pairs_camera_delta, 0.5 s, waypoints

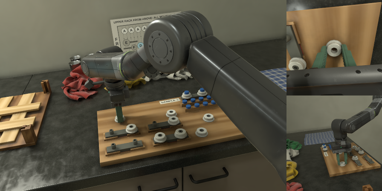R -88 76 883, 8 87 48, -20 -46 87, 32. Base. Camera 1375, -8 -88 -48

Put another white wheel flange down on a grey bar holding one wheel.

position x=-1 y=-6 z=-20 rotation rx=-0.4 ry=+0.1 rz=-0.1 grip=-32 | base forward=+0 left=+0 turn_left=+0.0
